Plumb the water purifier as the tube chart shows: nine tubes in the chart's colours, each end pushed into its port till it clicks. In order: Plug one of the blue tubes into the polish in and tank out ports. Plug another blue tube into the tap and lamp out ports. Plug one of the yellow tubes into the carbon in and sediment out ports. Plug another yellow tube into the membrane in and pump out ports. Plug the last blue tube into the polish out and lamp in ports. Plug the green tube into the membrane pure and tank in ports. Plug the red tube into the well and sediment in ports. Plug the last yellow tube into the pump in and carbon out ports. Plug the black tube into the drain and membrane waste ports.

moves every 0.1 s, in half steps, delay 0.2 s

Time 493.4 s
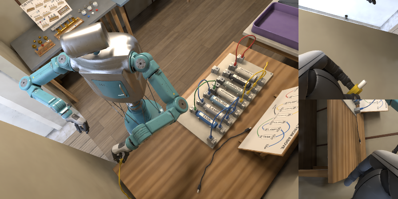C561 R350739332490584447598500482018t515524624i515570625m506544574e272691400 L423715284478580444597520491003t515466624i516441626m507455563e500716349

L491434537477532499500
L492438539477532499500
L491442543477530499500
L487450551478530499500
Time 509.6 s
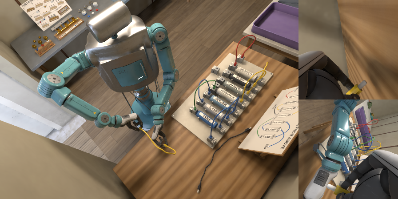C561 R445723328536586465574497567002t517535624i517559626m506545563e363640355 L473773311553557437574504567003t515466624i516441626m507455563e493747424

R500454519501490504500e492478515 L494524496
R499470511501494504500e494488508 L497516499
L498508501
R501496502t501516495 Lt502484495
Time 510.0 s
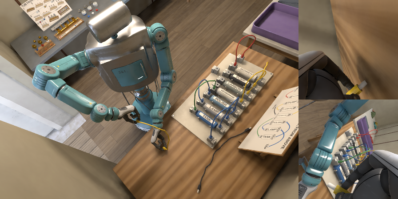C561 R445711334535588468568500573002t518535624i517559625m506545563e361632361 L471780310553557437574504567003t515466624i516441626m507455563e489747422

hold
R500500500
hold
hold
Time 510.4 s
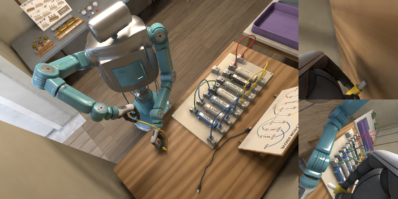C561 R445710334534588468568500573003t518534624i517559625m506545563e361632361 L471780310553557437574504567003t514466624i516441626m507455563e488747422

hold
L500502500503498501500t502488496i502513495
L500500500506498504500t501496499i501505499
L500498500512500511500t500501500i500499500
